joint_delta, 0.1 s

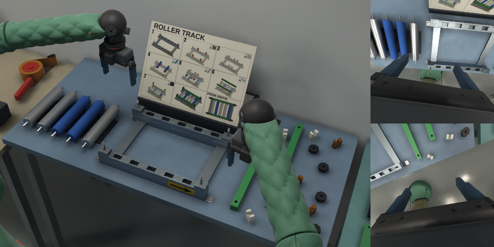R joints 129 68 -112 112 -72 98 -138, 654 -428 296, 0 0 -100, 0 -100 0, 110. L joints 107 39 -91 96 -76 98 -122, 794 151 291, 0 0 -100, 0 -100 0, 110. Torso joints 592. Base. Camera -169 -767 1322, 60 40 -69, 55 -84 -1

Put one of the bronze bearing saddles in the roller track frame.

R498498499497500499498500 L499498499497500500498500 B514495509
